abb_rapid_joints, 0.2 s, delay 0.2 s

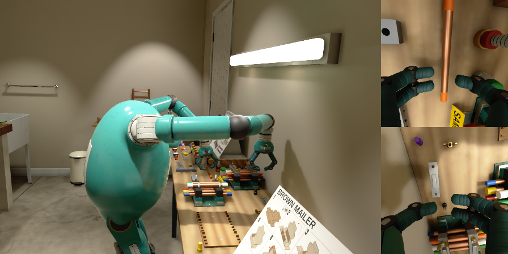R joints 97 43 -78 69 96 -88 -119, 567 -140 164, -1 -1 -100, -97 26 1, 20, tips 0 -19 129, 12 18 131, -12 18 131. L joints 88 74 -101 113 -105 54 55, 443 278 35, 18 -1 -98, 97 -14 18, 30, tips 0 24 130, 12 -23 131, -12 -23 130. Torso joints 477. Base. Camera -98 -1307 607, 25 95 -19, 97 -25 3
T_ROB_R: MoveAbsJ [96.6,42.8,-78.2,69.0,96.0,-87.5,-119.0], vmax, fine, tool0;
T_ROB_R: g_MoveTo 19.8;
T_ROB_R: Set_thumb [0.0,-19.3,129.3];
T_ROB_R: Set_index [11.5,17.6,130.8];
T_ROB_R: Set_middle [-11.5,17.6,130.7];
T_ROB_L: MoveAbsJ [88.3,74.0,-100.7,113.3,-104.6,53.9,55.4], vmax, fine, tool0;
T_ROB_L: g_MoveTo 29.7;
T_ROB_L: Set_thumb [0.0,24.2,129.5];
T_ROB_L: Set_index [11.5,-22.7,130.9];
T_ROB_L: Set_middle [-11.5,-22.6,130.5];
Set_torso [477.1];
Set_base [0.0,0.0,0.0];

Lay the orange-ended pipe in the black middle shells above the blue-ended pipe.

T_ROB_R: MoveAbsJ [96.9,43.2,-78.1,69.6,96.0,-87.6,-118.7], vmax, fine, tool0;
T_ROB_R: g_MoveTo 19.7;
T_ROB_R: Set_thumb [0.0,-19.3,129.6];
T_ROB_R: Set_index [11.5,17.8,130.7];
T_ROB_R: Set_middle [-11.5,17.7,130.6];
T_ROB_L: MoveAbsJ [89.3,72.6,-101.7,101.4,-88.2,59.3,37.9], vmax, fine, tool0;
T_ROB_L: g_MoveTo 29.9;
T_ROB_L: Set_thumb [0.0,24.5,130.0];
T_ROB_L: Set_index [11.5,-22.8,130.9];
T_ROB_L: Set_middle [-11.5,-22.8,130.4];
Set_torso [475.9];
Set_base [-0.1,-0.1,0.0];
